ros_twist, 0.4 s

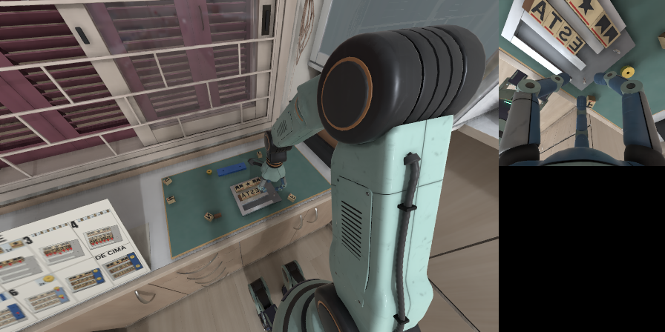R 384 -64 94, 1 0 -100, 24 -97 0, 43, tips 0 -29 147, 25 15 147, -25 14 147. Base. Camera 49 179 685, 60 -26 -75, -40 -92 0

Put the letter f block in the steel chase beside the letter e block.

twist: {linear: {x: -0.056, y: -0.068, z: 0.004}, angular: {x: 0.01, y: -0.01, z: -1.91}}
gripper: {position: 0.042}
thumb: {thumb_x: 0.000, thumb_y: 0.000, thumb_z: 0.000}
index: {index_x: 0.000, index_y: 0.000, index_z: 0.000}
middle: {middle_x: 0.000, middle_y: 0.000, middle_z: 0.000}
cmd_vel: {linear: {x: 0.000, y: 0.000}, angular: {z: 0.000}}
